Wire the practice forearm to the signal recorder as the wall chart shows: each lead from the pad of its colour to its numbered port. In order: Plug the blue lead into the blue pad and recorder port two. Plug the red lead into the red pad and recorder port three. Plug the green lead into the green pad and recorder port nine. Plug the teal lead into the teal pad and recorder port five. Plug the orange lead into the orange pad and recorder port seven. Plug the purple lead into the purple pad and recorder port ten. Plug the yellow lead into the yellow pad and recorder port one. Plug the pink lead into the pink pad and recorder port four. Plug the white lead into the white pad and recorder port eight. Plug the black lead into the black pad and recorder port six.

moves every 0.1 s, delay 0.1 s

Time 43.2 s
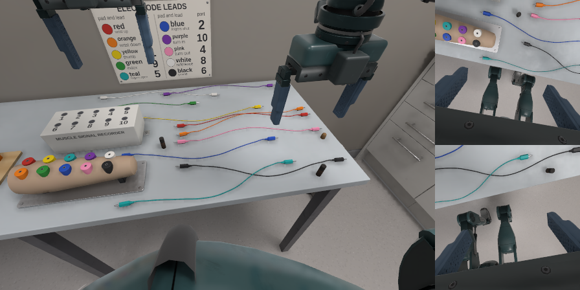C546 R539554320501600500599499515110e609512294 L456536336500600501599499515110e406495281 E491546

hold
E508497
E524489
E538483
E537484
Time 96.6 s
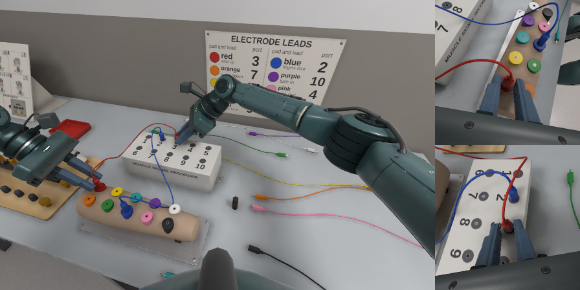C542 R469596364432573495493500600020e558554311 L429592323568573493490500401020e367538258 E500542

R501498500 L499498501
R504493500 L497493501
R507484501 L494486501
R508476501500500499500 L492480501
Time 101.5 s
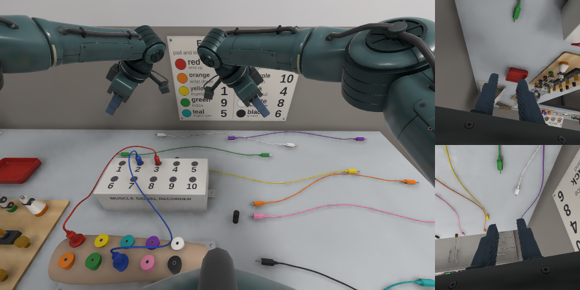C542 R533573369564576510484501599028e551522310 L426573373436577501499500400028e424517309 E500542

R500508500 L500508500
R501517500 L501517500
R501531500 L501531501
R501542500 L501542501
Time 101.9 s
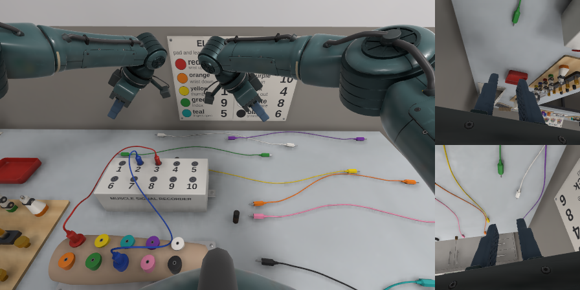C542 R533579369564576510484501599028e551524311 L426578373436577501499500400028e424519309 E500542

R501549499501500500500 L501549500
R502550499e498524502 L502550501
R502545500 L502545501
R500537500 L501538500
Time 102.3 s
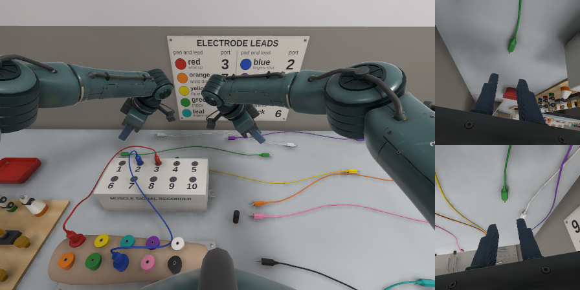C542 R534600369564576510484500599028e550535312 L426600373436576501499500400028e426531312 E500542

R500526499 L501526500
R501515500 L501515500
R500506500
L500501500
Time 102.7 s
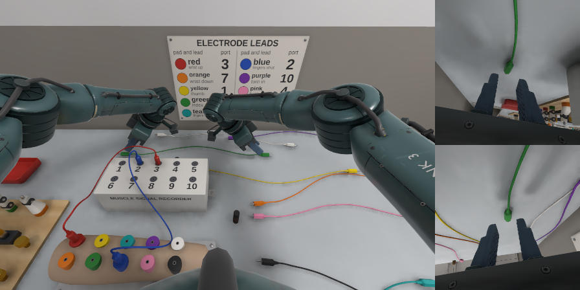C542 R534610369563577511484500599028e548542312 L427610373436576501499500400028e428538313 E500542

hold
hold
R505503501500501500496 L496505500500501500494
R510507502 L492509500
R514510503 L490513499
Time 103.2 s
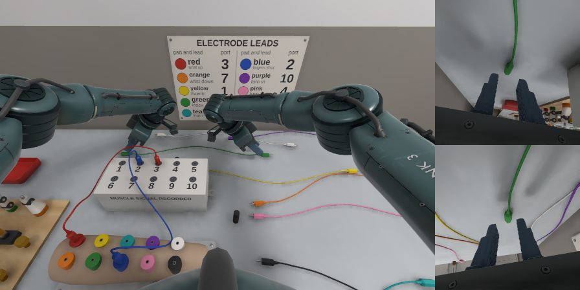C542 R534610369563577510484500599027e549543312 L426610374436577501498500400028e428539313 E500542

R515511503 L490515499
R512512502 L490514500
R508512501 L492511500
R504508501 L495509500
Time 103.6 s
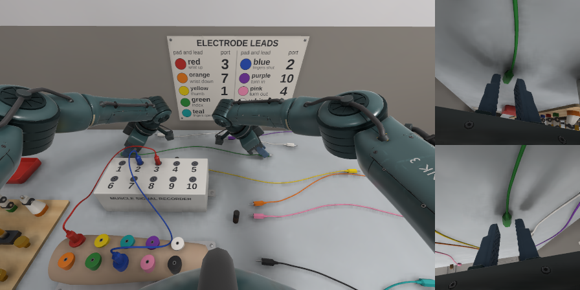C542 R540615370563577510484500599024e552545312 L422616373436576502498500400022e426542312 E500542

R502505500 L498506500
hold
hold
hold
